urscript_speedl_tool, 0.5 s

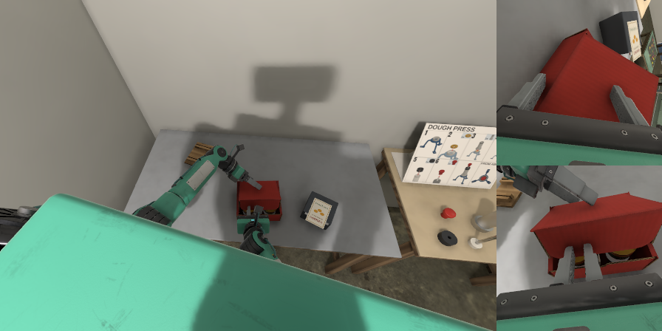R 16 794 331, -2 58 82, 100 0 2, 15. L 25 817 467, 74 64 -22, 33 -62 -71, 95. Base. Camera 917, 0 83 56, 100 0 0

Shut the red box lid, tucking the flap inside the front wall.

speedl(in_tool([-0.047, 0.001, 0.013, 0.00, 0.00, 0.00]), a=5) # right
rq_move(221) # right
speedl(in_tool([-0.024, 0.000, -0.001, -0.01, 0.01, 0.47]), a=5) # left
rq_move(35) # left
set_base([0.000, 0.000, 0.000])
